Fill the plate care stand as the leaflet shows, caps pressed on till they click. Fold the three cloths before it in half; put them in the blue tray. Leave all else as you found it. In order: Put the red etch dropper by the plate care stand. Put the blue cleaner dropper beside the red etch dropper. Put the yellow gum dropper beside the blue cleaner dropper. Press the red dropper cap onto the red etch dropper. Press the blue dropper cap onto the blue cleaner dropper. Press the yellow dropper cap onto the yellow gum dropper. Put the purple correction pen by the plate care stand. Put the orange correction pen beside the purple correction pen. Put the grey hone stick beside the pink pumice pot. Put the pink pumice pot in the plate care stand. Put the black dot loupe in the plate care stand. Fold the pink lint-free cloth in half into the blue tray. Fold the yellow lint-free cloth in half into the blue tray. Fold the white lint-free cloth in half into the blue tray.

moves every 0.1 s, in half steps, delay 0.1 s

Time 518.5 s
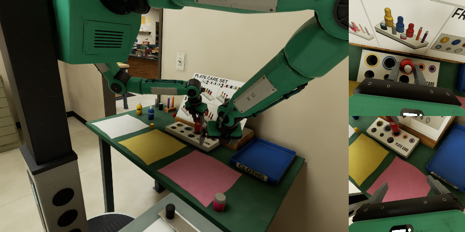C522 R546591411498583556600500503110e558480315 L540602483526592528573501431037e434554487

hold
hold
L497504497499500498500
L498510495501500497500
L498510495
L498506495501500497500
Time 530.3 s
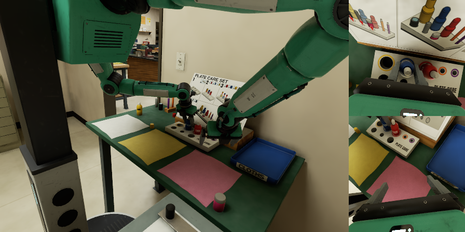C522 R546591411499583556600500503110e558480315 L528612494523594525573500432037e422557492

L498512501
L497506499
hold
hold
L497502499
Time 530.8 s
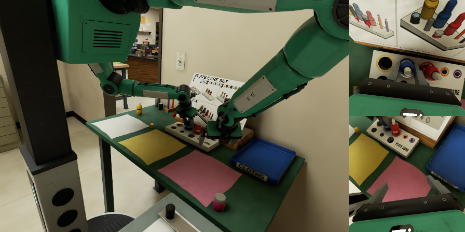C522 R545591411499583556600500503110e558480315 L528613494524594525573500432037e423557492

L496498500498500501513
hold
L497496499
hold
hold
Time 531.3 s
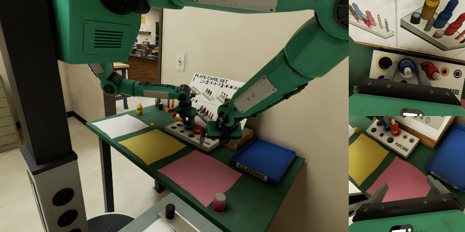C522 R546591411499583556600500503110e558480315 L528613494523594525573500432050e423557492

hold
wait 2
L487478490e494500507
L478456481e486502508
L467442475e481506506
L457436478500500500503e473506508
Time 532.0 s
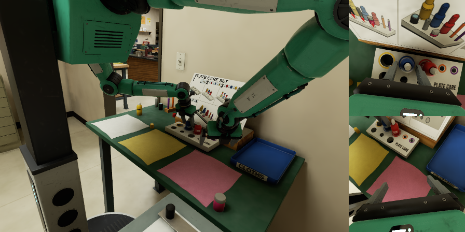C522 R546591411498583556600500503110e558480315 L526609492523594525573500432050e421557493

L443444504
L428460535500500500503
L418474552
L419482563500500500504
L419488565e426492544
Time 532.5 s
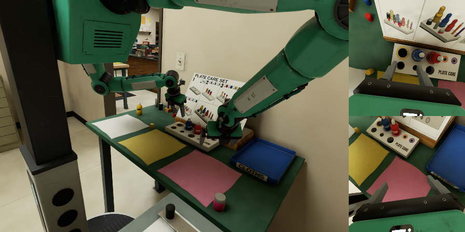C522 R546591411498583556600500503110e558480315 L508595497524594524573499432060e402559501

L421488564e426486546
L423492563
L422498566
L425502568
L424504569
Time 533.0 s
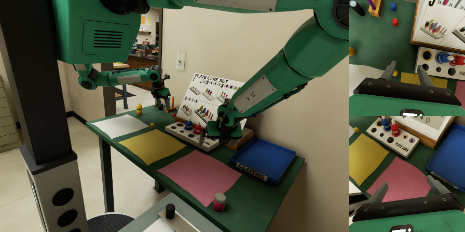C522 R546591411498583556600500503110e558480315 L487594515524594524573499432060e380554511

L424504569
L425504567e427464533
L425502568
L424504569
L424504569
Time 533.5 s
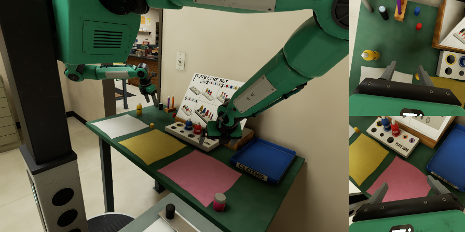C522 R546591411498583556600500503110e558480315 L467595534524594524573499432060e358544519

L425504567
L430502564
L436502557
L449502547
L462502532
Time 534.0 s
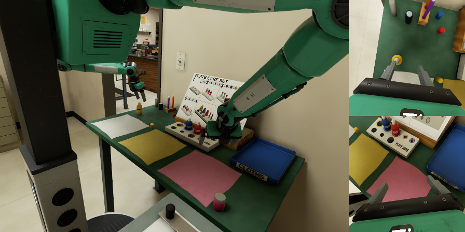C522 R545591411499583556600500503110e558480315 L449596550524594524573499432060e345534523

L480500518
L492498506
hold
hold
hold
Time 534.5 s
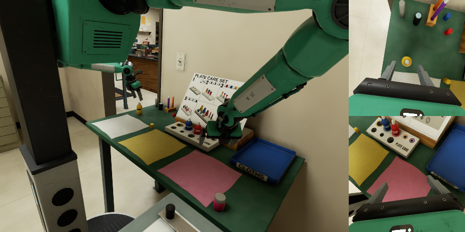C522 R545591411499583556600500503110e558480315 L444597554524594524573499432060e341531524

hold
L498500496
L500500496
hold
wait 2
L501514502501500502497
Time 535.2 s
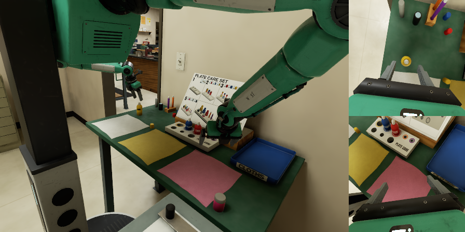C522 R545591411499583556600500503110e558480315 L445597554524594524573499432060e341531523

L504532505
L507546506
L504552505502500499500
L503554503
L502548504e515514493
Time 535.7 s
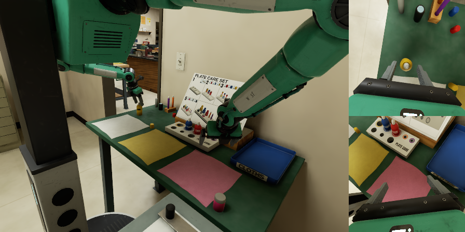C522 R545591411499583556600500503110e558480315 L446609555523594525573500432057e345537520

L501538502
L500528500
L500514500
L498502501
hold
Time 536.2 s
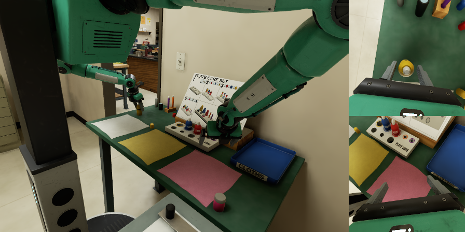C522 R545591411499583556600500503110e558480315 L447616556523594525573501432057e347539520

hold
hold
hold
L498498501
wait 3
L498498501500500500496
hold
L497498499500500500496
hold
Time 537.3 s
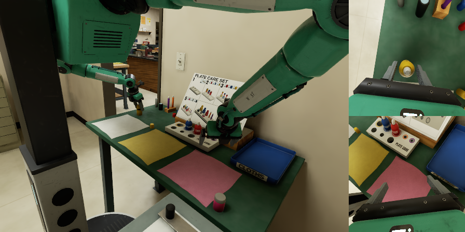C522 R545591411499583556600500503110e558480315 L447616556523594525573501432053e347538520

L497500499500500500496
hold
L499498498500500500496
hold
L500498500500500500496
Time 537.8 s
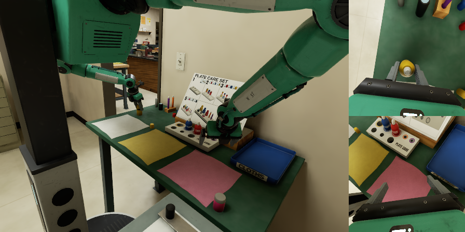C522 R545591411499583556600500503110e558480315 L447616556523594525573501432041e347538520

hold
L497500499499500498496
hold
L497500499500500500496
hold
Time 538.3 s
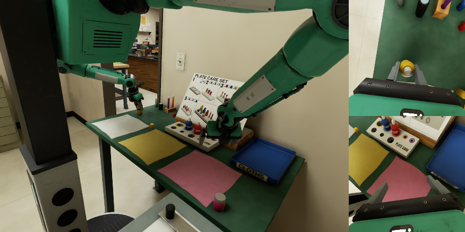C522 R545591411499583556600500503110e558480315 L447616556523594525573500432037e347538520

L497500499500500500505
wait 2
L499472498
L502442495
L511418491
L522414481
